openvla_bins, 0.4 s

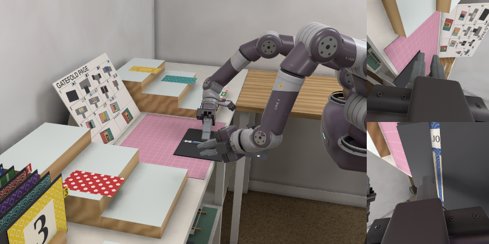R 84 58 1530, -15 89 -42, 11 44 89, 0. L 63 81 1244, -72 19 67, -33 -94 -9, 14. Base. Camera 713, 2 -91 -41

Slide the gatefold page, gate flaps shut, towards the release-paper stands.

128 136 132 128 128 128 1 107 139 41 139 85 123 38 128 128 128
